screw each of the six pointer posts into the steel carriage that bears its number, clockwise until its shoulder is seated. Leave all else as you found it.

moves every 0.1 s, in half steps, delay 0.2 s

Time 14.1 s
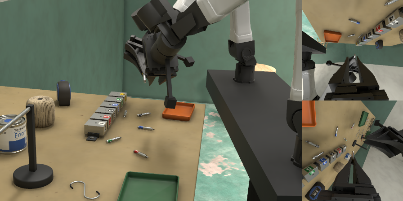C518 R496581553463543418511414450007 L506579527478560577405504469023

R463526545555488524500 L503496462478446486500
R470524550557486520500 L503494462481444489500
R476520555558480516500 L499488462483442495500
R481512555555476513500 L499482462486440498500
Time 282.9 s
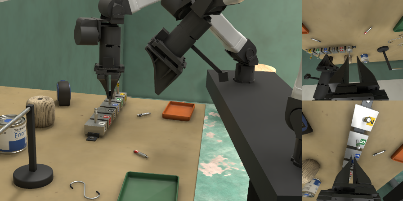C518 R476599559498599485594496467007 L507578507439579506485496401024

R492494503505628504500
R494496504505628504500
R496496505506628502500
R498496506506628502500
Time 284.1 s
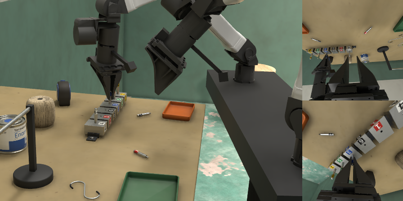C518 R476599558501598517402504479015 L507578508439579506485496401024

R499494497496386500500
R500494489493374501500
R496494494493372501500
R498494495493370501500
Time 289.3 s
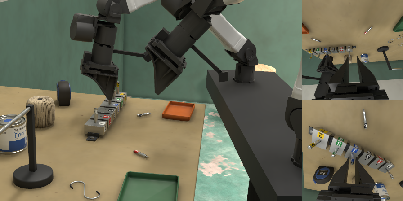C518 R476599558489599491552498415018 L507578508439579506485496401024

R508500497494372498500
R507498499494374498500
R505496498494374498500
R505496498492372499500
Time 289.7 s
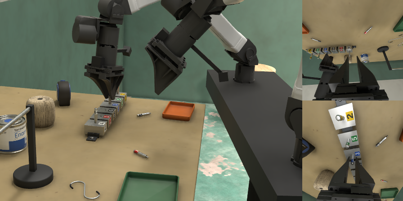C518 R477599558500599484597496475018 L507578508439579506485496401024

R501496503494372499500
R498494506496390500482
R500494496497470501500
R501494487499558502500
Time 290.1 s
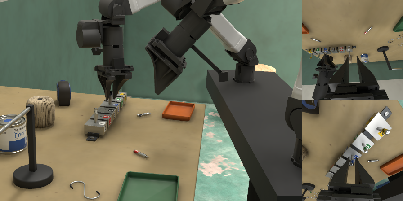C518 R477600559514598487583495556018 L507578508439579506485496401024

R498494499504612502500
R494494504506628502500
R495492502505628504500
R496492500505630504500
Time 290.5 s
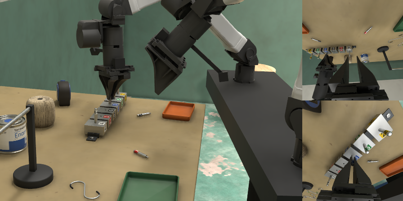C518 R476600559508598484598495521007 L507578508439579506485496401024

R496494500503628503500
R493494501503628503500
R493492501505628504500
R495492502505628504500
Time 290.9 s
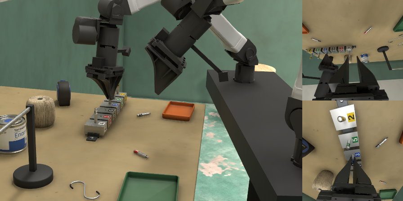C518 R476600559494599487579497438007 L507578508439579506485496401024

R497492503506628502500
R498492504506630502500
R498492506506630501500
R498492506506628501500
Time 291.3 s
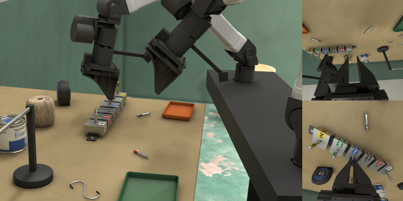C518 R476600559487599500503500400007 L507578508439579506485496401024

R498492506507626503500
R500492504507628503500
R503492499506626501500
R504492495504612500511
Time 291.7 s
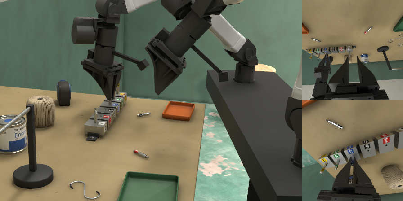C518 R476600559494599515418504442007 L507578508439579506485496401024

R499492502502530501500
R493492506498438504500
R495492496494384504500
R498492488493370501500
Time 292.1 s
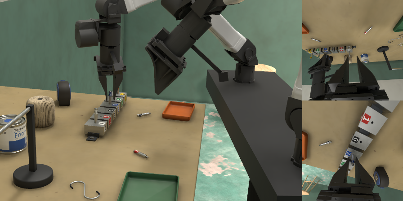C518 R477600559501598518403505475018 L507578508439579506485496401024

R501490492493374501500
R499490493493370501500
R497492492492372503500
R497492492493372501500
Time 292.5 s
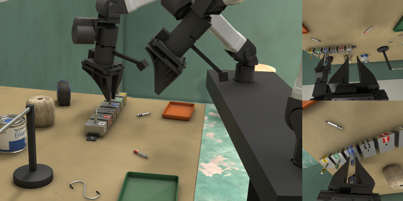C518 R477600558489599508457502410018 L507578508439579506485496401024

R497492492492372503500
R496494494492374503500
R500498496493372501500
R504496495494372499500
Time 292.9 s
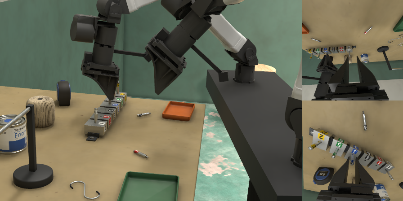C518 R476599558489599493542498409018 L507578508439579506485496401024

R506496496494372499500
R503496497494370499500
R503496497494370499500
R503494497494374499500
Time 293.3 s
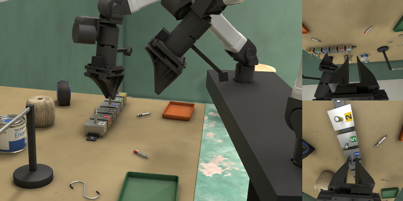C518 R477600558502599484599495486018 L507578508439579506485496401024

R501494503494376499500
R497494507494384499500
R500494504496422500500
R500494504
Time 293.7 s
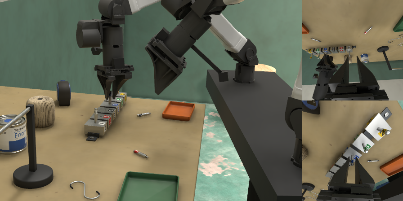C518 R476600559514598487582495557018 L507578508439579506485496401024

R499494506500494500500
hold
hold
R494490493500550504482
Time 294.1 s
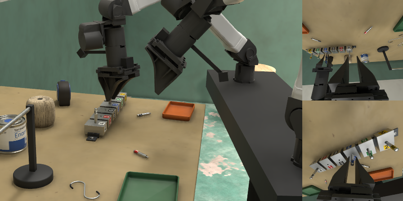C518 R477600559519598490566495575018 L507578508439579506485496401024

R496490485502598505500
R493492497505624504500
R491492505505628504500
R495490502505628504500
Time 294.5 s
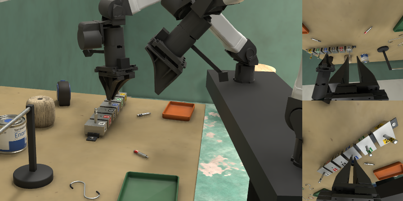C518 R477600558512598485591496541007 L507578508439579506485496401024

R495490502506628502500
R495490502506628502500
R497490503506628502500
R497490503506630502500
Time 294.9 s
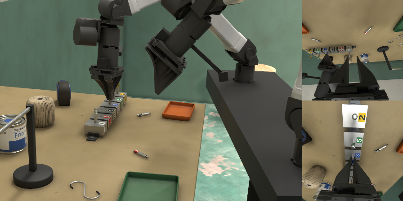C518 R476600559497599485590496457007 L507578508439579506485496401024

R497490503506628502500
R500490504506626502500
R502490505506626501500
R502490505506626501500
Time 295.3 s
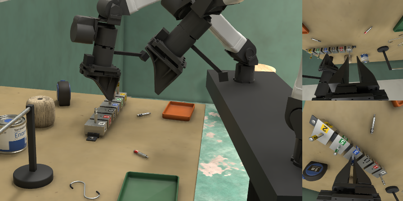C518 R476600559487599497523500403007 L507578508439579506485496401024

R502490505506628501500
R502490505506628501500
R503490503506628501500
R505490498506626501500
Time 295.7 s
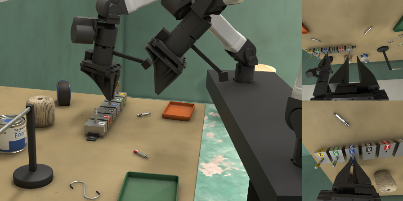C518 R476600559490599511441503419007 L507578508439579506485496401024

R508490492504610502511
R500490500499530502500
R496490505497438501500
R500490496495384502500
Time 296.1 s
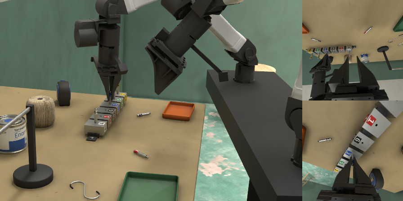C518 R476600559501598518401504484018 L507578508439579506485496401024

R501488487493374501500
R498490490493374501500
R497490492493374501500
R494492493492372503500
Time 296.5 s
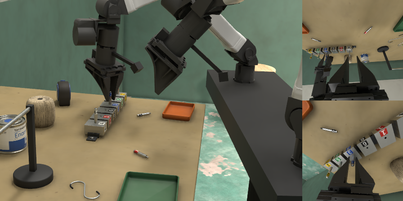C518 R477600558491599510446503416018 L507578508439579506485496401024

R495494491492372503500
R495496491492370503500
R497496492493372501500
R500496496493376501500
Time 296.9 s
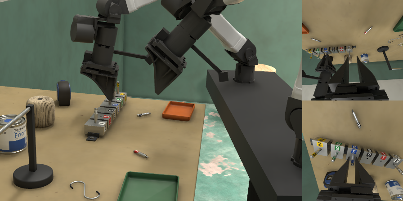C518 R477599558488599497521500402018 L507578508439579506486496401024

R502496496494372499500
R504496495494374499500
R504494495494390499482
R496496500497470501500
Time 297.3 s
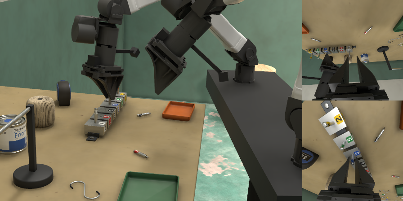C518 R477599558497599486588496452018 L507578508439579506486496401024

R491494507503562503500
R495494502503614503500
R495494502503630503500
R498494504506630502500
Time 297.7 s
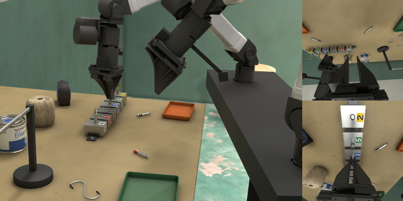C518 R476600559496599486590497456007 L507578508439579506485496401024

R498494504506626501500
R499494506506628501500
R500494504506626501500
R500494504506628501500
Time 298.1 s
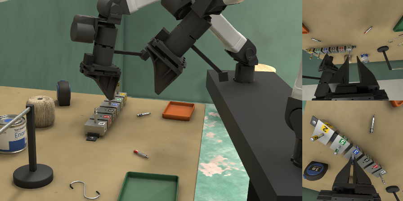C518 R476600559487599498512500401007 L507578508439579506485496401024

R500494504506628501500
R500494504508626501500
R500494504508626501500
R503494497506628501500
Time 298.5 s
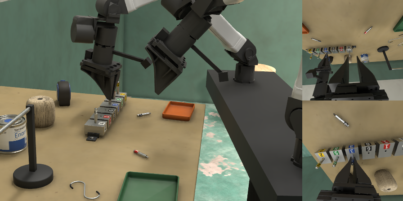C518 R476600559491599511440503420007 L507578508439579506485496401024

R507494490504618502500
R502494494502578501500
hold
R502494494500510500500
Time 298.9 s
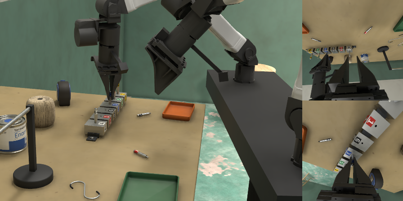C518 R477600558502598518401505487007 L507578508439579506485496401024

hold
hold
R501494494498502499515
hold
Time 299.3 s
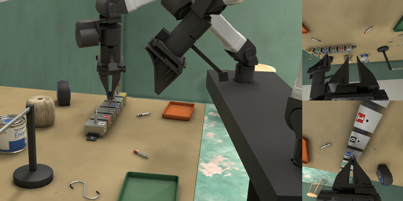C518 R477600558504598518400505494007 L507578508439579506485496401024

hold
hold
R502494496499502502500
R498470499498502506500
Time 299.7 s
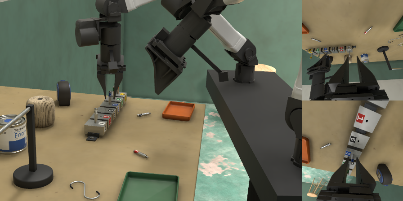C518 R477599558504598518400505494022 L507578508439579506485496401024

R497444501493498510500
R501426494492492514503
R508426486491484516500
R513444486490476513500
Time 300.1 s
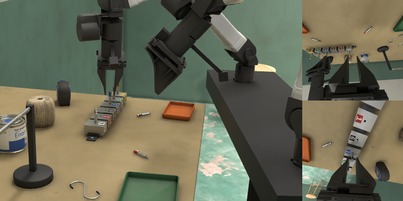C518 R476592558499599515400500493025 L507578508439579506486496401024

R520468485492466509500
R522486484493456510500
R527492483493448510500
R531494483495440511500
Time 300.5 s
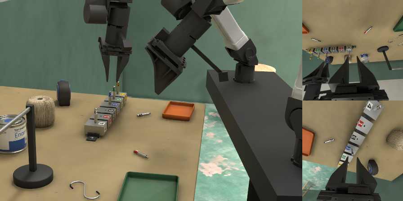C518 R479586555488599508406491468025 L507578508439579506485496401024

R533494484496434514500
R538498488497426516500
R541502491498420519500
R543506497501418522500
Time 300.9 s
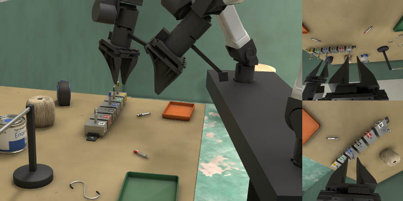C518 R485587553479598500426484435025 L507578508439579506485496401024

R544510499503416523500
R543514506506416527500
R538516508508418527500
R537520510509420530500
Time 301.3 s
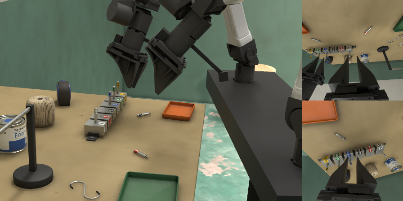C518 R494591554467593486482479404025 L507578508439579506485496401024

R535522511510420533500
R532528512514422534500
R529534513514426534500
R525548508511446524500
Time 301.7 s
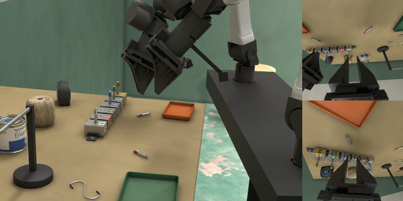C518 R500597557459587473538490408025 L507578508439579506486496401024

R518560508507468514500
R510552502504484506500
R508542501
R508528501
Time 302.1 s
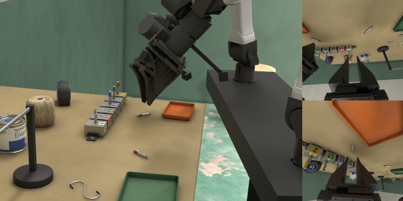C518 R502605558456584469556498417025 L507578508439579506485496401024

hold
hold
hold
R505522504501500498500
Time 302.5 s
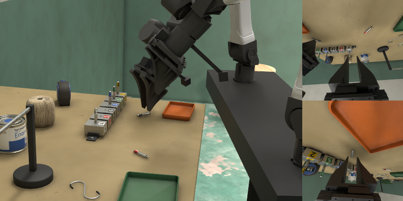C518 R502607558456584469556499417025 L507578508439579506485496401024

R505530509499502497500
R506532507
R505524504499502497500
R501516503
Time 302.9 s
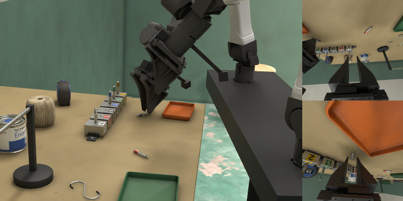C518 R503611559457584469556498417025 L507578508439579506486496401024

R503514503
R503514503501502498475
hold
hold
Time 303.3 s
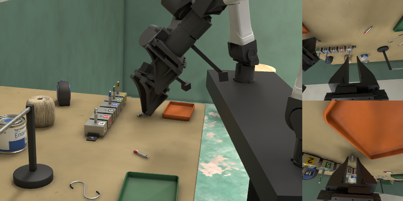C518 R502611559456584469555498417012 L507578508439579506486496401024

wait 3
R500478496500502500500
R497446492499506502500
R491434492499522502500
R488446488500538504500
